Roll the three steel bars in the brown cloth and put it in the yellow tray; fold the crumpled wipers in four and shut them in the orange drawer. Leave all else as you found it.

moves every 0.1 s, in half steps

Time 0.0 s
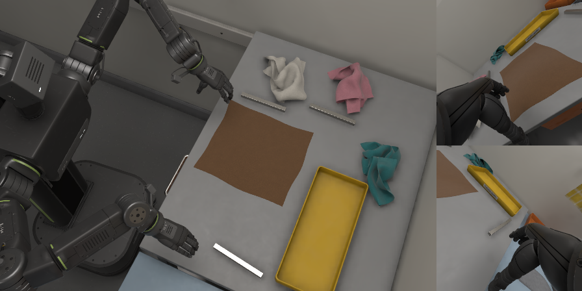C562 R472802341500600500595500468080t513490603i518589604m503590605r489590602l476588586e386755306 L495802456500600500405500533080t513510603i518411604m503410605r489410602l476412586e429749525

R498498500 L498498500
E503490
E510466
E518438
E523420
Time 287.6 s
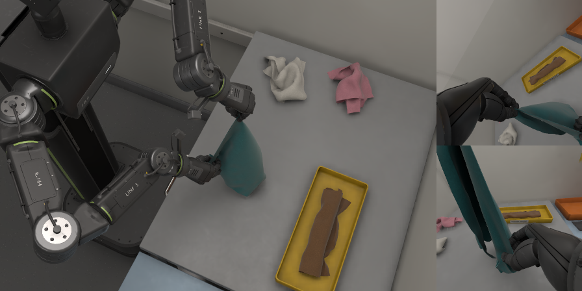C562 R495788392532570564581515443000t515535602i519548604m505545604r492536547l482535543e413737323 L512736397503598518401500516000t512467605i522460605m504461605r491464547l482465543e475675467

hold
hold
hold
hold
hold
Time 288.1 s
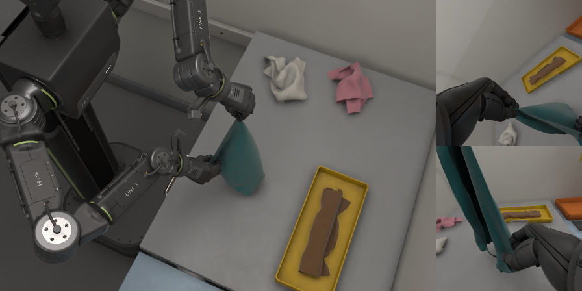C562 R495788392532570564581515443000t515535602i519548604m505545604r492536547l482535543e413737323 L512736397503598518401500516000t512467605i522460605m504461605r491464547l482465543e475675467

hold
hold
hold
hold
hold
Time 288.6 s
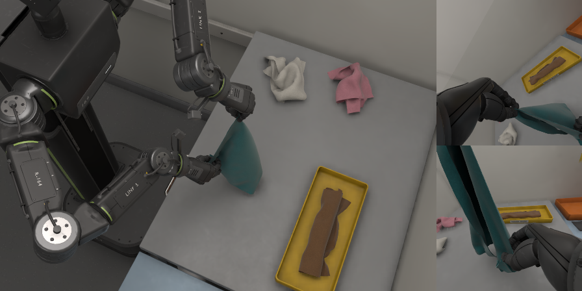C562 R495788392532570564581515443000t515535602i519548604m505545604r492536547l482535543e413737323 L512736397503598518401500516000t512467605i522460605m504461605r491464547l482465543e475675467

hold
hold
hold
hold
hold
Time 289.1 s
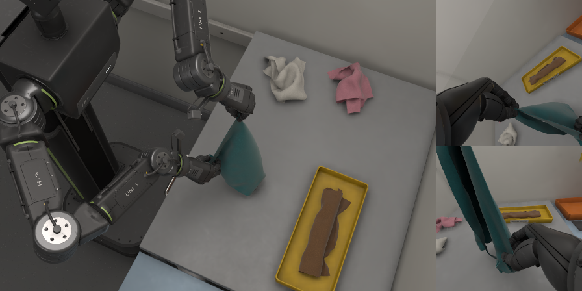C562 R495788392532570564581515443000t515535602i519548604m505545604r492536547l482535543e413737323 L512736397503598518401500516000t512467605i522460605m504461605r491464547l482465543e475675467

hold
hold
hold
hold
hold
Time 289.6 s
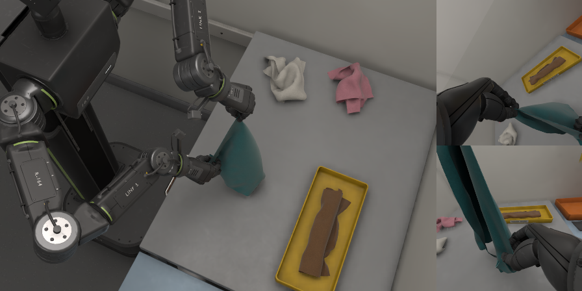C562 R495788392532570564581515443000t515535602i519548604m505545604r492536547l482535543e413737323 L512736397503598518401500516000t512467605i522460605m504461605r491464547l482465543e475675467

hold
hold
R497504505t498500500i500499500
Rt498499501m500500501r500500501l500500501
R497506503t498498501r500500502l500499502
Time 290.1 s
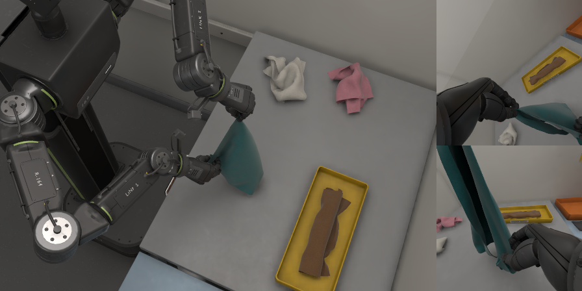C562 R495788392532570564581515443000t515534603i519548605m505545604r492536547l482535543e413737323 L512736397503598518401500516000t512467605i522460605m504461605r491464547l482465543e475675467

Ri501500500m500501501r500499503
Rm500500501l501499502
R499502502r500499502l501499502
Rt500499500r500500502
Rm500500499r500500502
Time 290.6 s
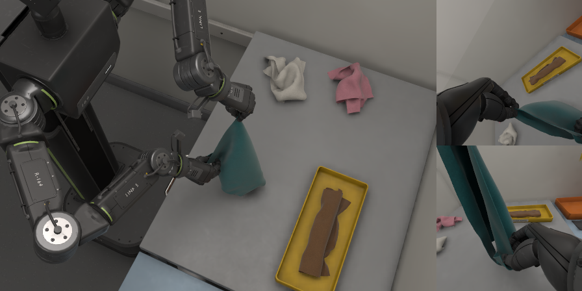C562 R495789392531570564581516443001t513533603i520548605m505545605r492534551l482533546e413738323 L512735397503598518401500516000t512467605i521460605m504461605r491464547l482465543e475675467

R497500503l500500501
hold
Rt499498501i500500501m500503501r500500502l500500501
R499498502l500500501
Rm500502501l500500501
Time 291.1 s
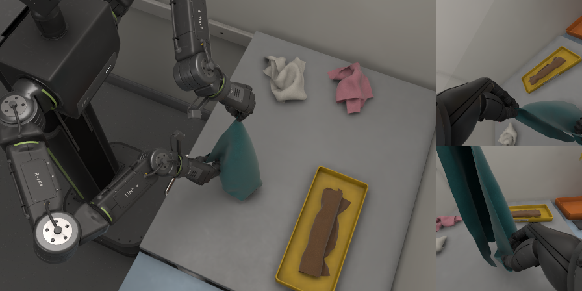C562 R495789392531570564581516443004t513531604i520548606m505547605r492534553l482533547e413738323 L512735397503598518401500516000t512467605i521460605m504461605r491464547l482465543e475675467

Rr500500502l500500501
Rl500500501
Rl500500501
Rr500499501l500500501
hold
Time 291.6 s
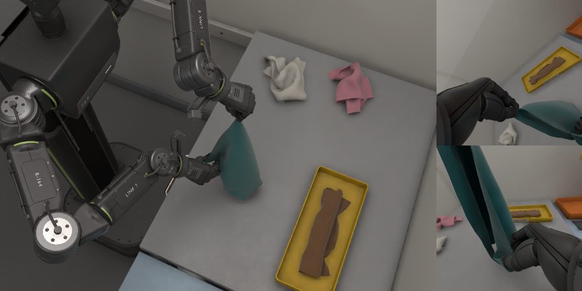C562 R495789392531570564581516443005t512530604i520548606m505548605r492534555l482533549e413738323 L512735397503598518401500516000t512467605i521460605m504461605r491464547l482465543e475675467

hold
Rl501499501
hold
hold
hold
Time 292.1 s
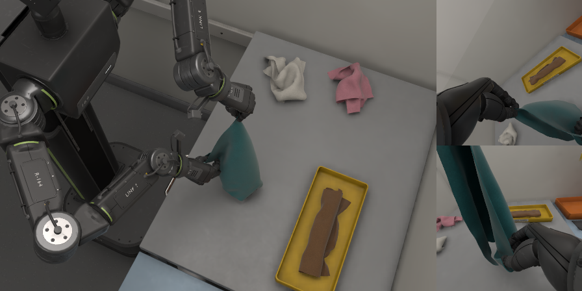C562 R495789392531570564581516443005t512530604i520548606m505548605r492533556l482532550e413738323 L512735397503598518401500516000t512467605i521460605m504461605r491464547l482465543e475675467

hold
hold
hold
hold
hold
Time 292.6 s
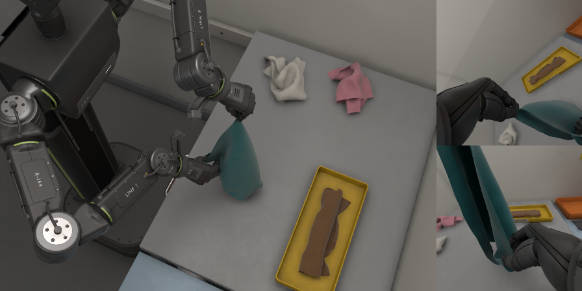C562 R495789392531570564581516443005t512530604i520548606m505548605r492533556l482532550e413738323 L512735397503598518401500516000t512467605i521460605m504461605r491464547l482465543e475675467

hold
hold
hold
hold
hold
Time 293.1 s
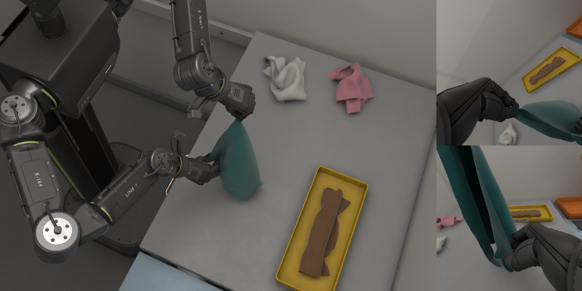C562 R495789392531570564581516443005t512530604i520548606m505548605r492533556l482532550e413738323 L512735397503598518401500516000t512467605i521460605m504461605r491464547l482465543e475675467

hold
hold
hold
hold
hold
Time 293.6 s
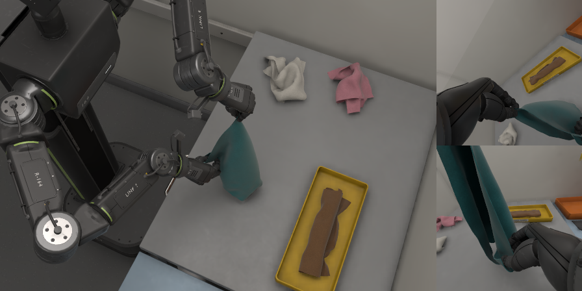C562 R495789392531570564581516443005t512530604i520548606m505548605r492533556l482532550e413738323 L512735397503598518401500516000t512467605i521460605m504461605r491464547l482465543e475675467

hold
hold
hold
hold
hold
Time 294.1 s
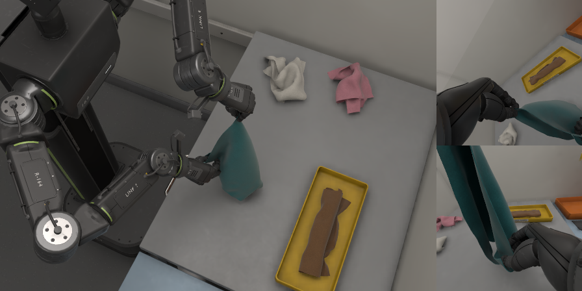C562 R495789392531570564581516443005t512530604i520548606m505548605r492533556l482532550e413738323 L512735397503598518401500516000t512467605i521460605m504461605r491464547l482465543e475675467

hold
hold
hold
hold
hold
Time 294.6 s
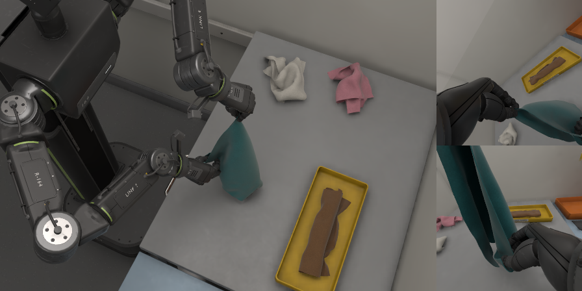C562 R495789392531570564581516443005t512530604i520548606m505548605r492533556l482532550e413738323 L512735397503598518401500516000t512467605i521460605m504461605r491464547l482465543e475675467

hold
R499500502
R499502502
R496506501
R496508501
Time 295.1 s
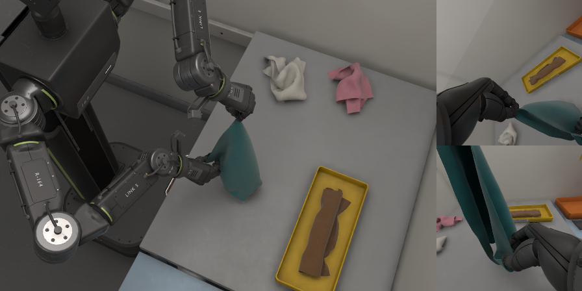C562 R495789392531570564581516444005t512530604i520548606m505548605r492533556l482532550e413738323 L512735397503598518401500516000t512467605i521460605m504461605r491464547l482465543e475675467

R494510502
R494510502
R494510502
R494510502
R496510501
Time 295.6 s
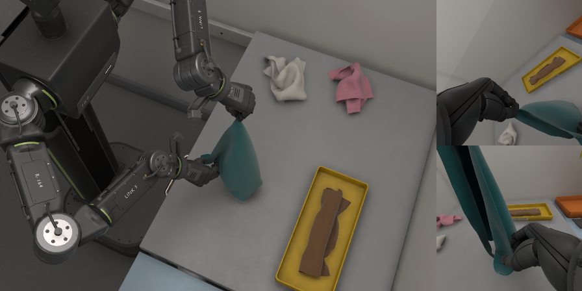C562 R494791392531570564581516444005t512530604i520548606m505548605r492533556l482532550e412740323 L512735397503598518401500516000t512467605i521460605m504461605r491464547l482465543e475675467

R496508501
R496508501
hold
R497504503
hold
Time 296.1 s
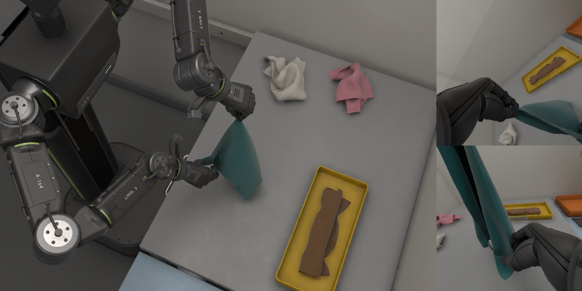C562 R494793392531570564581516444004t512531604i520548606m505548605r492533556l482532550e412741323 L512735397503598518401500516000t512467605i521460605m504461605r491464547l482465543e475675467

hold
hold
hold
hold
hold
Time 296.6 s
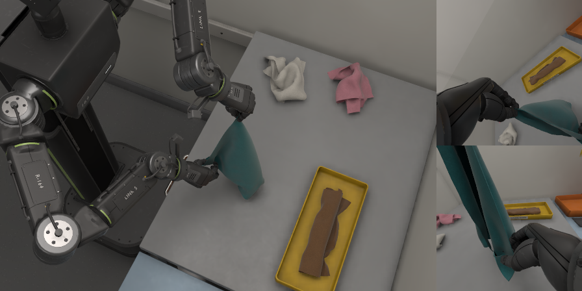C562 R494793392531570564581516443004t512531604i520548606m505548605r492533556l482532550e412741323 L512735397503598518401500516000t512467605i521460605m504461605r491464547l482465543e475675467

hold
hold
hold
hold
Rt501500500
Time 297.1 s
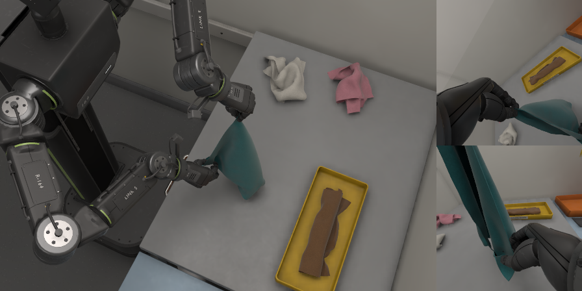C562 R494793392531570564581516443004t512531604i520548606m505548605r492533556l482532550e412741323 L512735397503598518401500516000t512467605i521460605m504461605r491464547l482465543e475675467

hold
hold
Rt499500500
Rt499500500
hold
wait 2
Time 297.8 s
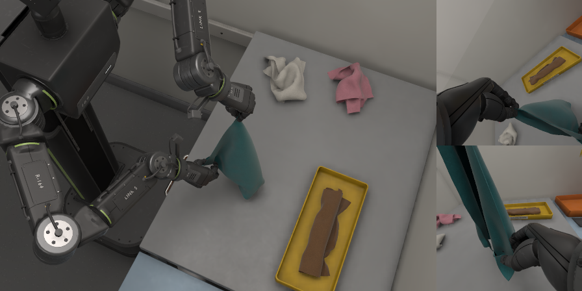C562 R494793392531570564581516443004t513531604i520548606m505548605r492533556l482532550e412741323 L512735397503598518401500516000t512467605i521460605m504461605r491464547l482465543e475675467

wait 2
R498500501
R496502501e502496501
R496506499
R494506500
R494508500
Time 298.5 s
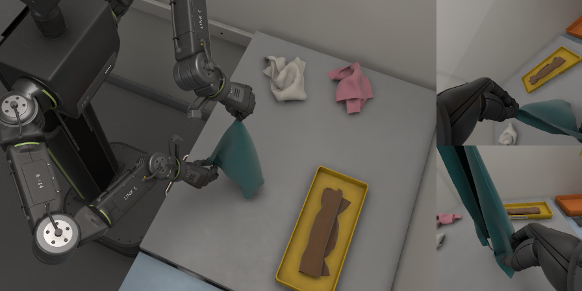C562 R493794392531570564581516444004t513531604i520548606m505548605r492533556l482532550e412740323 L512735397503598518401500516000t512467605i521460605m504461605r491464547l482465543e475674467

R494508500
R494510500
R494510500
R494510500
R494508500
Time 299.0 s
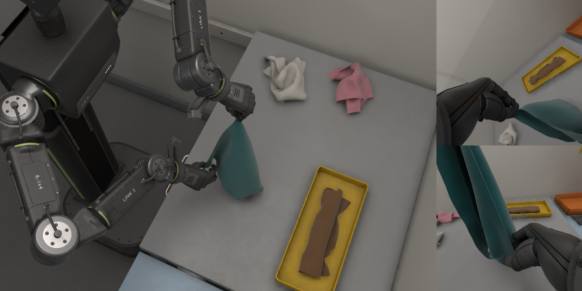C562 R492796391531570564581515443004t513531604i520548606m505548605r492533556l482532550e411742323 L512735397503598518401500516000t512467605i521460605m504461605r491464547l482465543e475674467

R496508499
R496506501
hold
hold
hold
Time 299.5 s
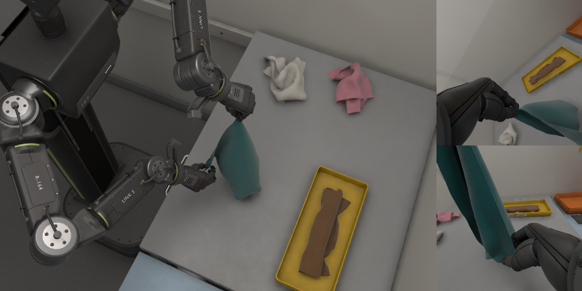C562 R492797391531570564581516443004t513531604i520548606m505548605r492533556l482532550e410743323 L512735397503598518401500516000t512467605i521460605m504461605r491464547l482465543e475674467

hold
hold
hold
hold
hold
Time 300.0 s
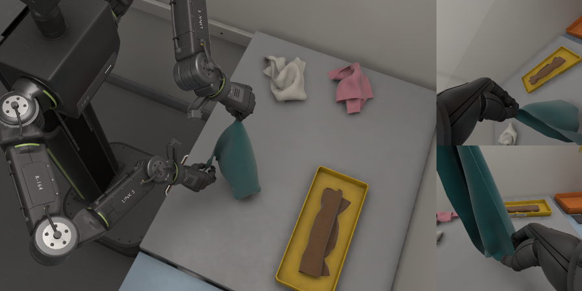C562 R492797391531570564581516443004t513531604i520548606m505548605r492533556l482532550e410743323 L512735397503598518401500516000t512467605i521460605m504461605r491464547l482465543e475674467

hold
hold
hold
hold
hold
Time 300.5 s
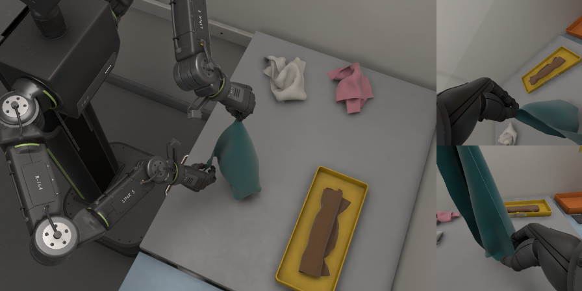C562 R492797391531570564581516443004t513531604i520548606m505548605r492533556l482532550e410743323 L512735397503598518401500516000t512467605i521460605m504461605r491464547l482465543e475674467

hold
hold
hold
hold
hold
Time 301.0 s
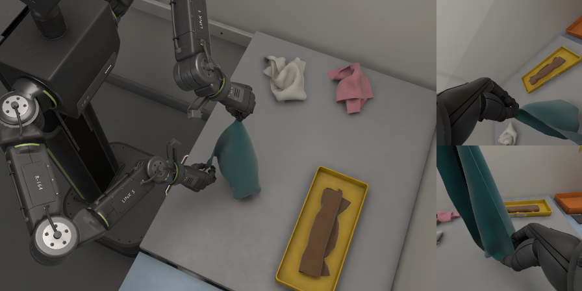C562 R492797391531570564581516443004t513531604i520548606m505548605r492533556l482532550e410743323 L512735397503598518401500516000t512467605i521460605m504461605r491464547l482465543e475674467

hold
hold
hold
hold
hold
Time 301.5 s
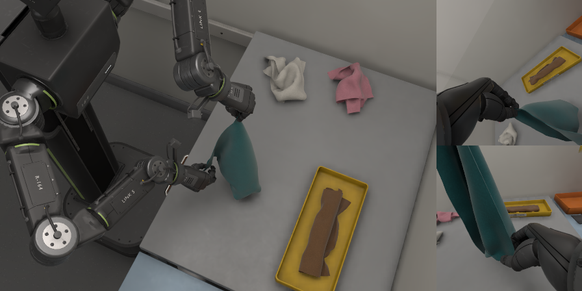C562 R492797391531570564581516443004t513531604i520548606m505548605r492533556l482532550e410743323 L512735397503598518401500516000t512467605i521460605m504461605r491464547l482465543e475674467

hold
hold
hold
hold
hold
hold
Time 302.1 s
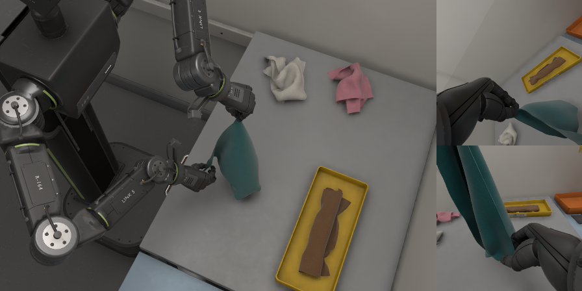C562 R492797391531570564581516443004t513531604i520548606m505548605r492533556l482532550e410743323 L512735397503598518401500516000t512467605i521460605m504461605r491464547l482465543e475674467

R498498501
R498496501
R498494501
R498492501
hold
